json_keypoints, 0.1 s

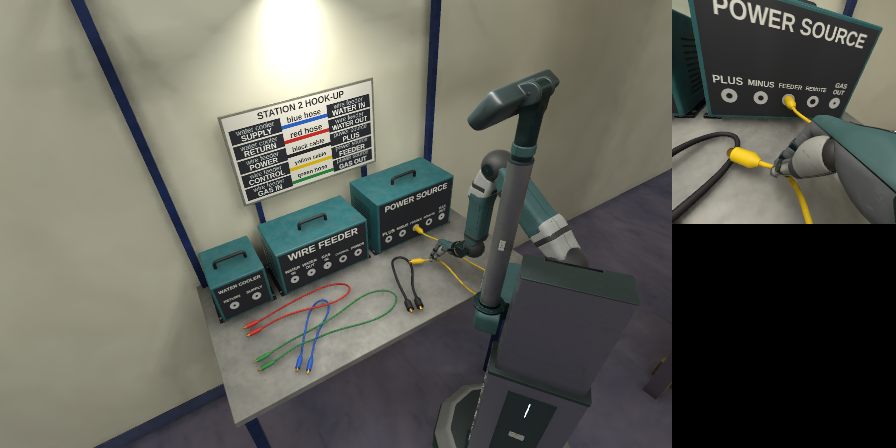R 299 420 897, -15 51 -84, 92 39 7, 0, tips 15 43 126, 16 53 126, 6 45 63. Base. Camera -875 186 1977, 69 40 -59, 44 -89 -10
{"arm": {"points": [317.4, 358.1, 997.9, 289.7, 415.8, 895.9, 308.1, 423.6, 897.2], "thumb": [15.3, 42.8, 125.6], "index": [16.3, 53.3, 126.1], "middle": [6.5, 44.9, 62.7]}, "base": [0.0, 0.0, 0.000]}

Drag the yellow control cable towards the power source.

{"arm": {"points": [332.1, 360.3, 985.5, 302.5, 409.5, 879.6, 321.1, 417.4, 880.0], "thumb": [18.1, 67.8, 114.9], "index": [21.2, 28.0, 114.5], "middle": [6.5, 44.7, 63.3]}, "base": [0.2, 0.0, 0.000]}
